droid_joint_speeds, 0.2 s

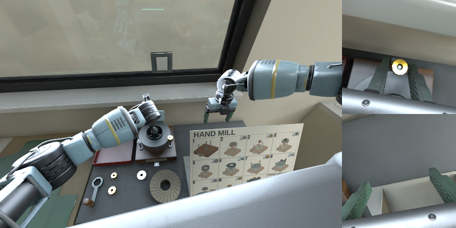R joints 112 48 -121 93 -82 68 -132, 486 -320 962, -2 -1 -100, -12 -99 1, 97. L joints 73 6 -78 73 30 -70 61, 593 -30 920, 59 -10 -80, -16 -99 0, 32. Torso joints 506. Base. Head -12 45. Camera 108 -17 1434, 69 -15 -71, -21 -98 0

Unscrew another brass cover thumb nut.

[-0.01, 0.00, 0.00, -0.01, 0.00, -0.01, -0.01, 0.12, 0.10, 0.36, -0.08, 0.08, 0.85, 0.81, -1.45, 0.71, 0.002, 0.000, 0.000, 0.00, 0.00, 0.00]
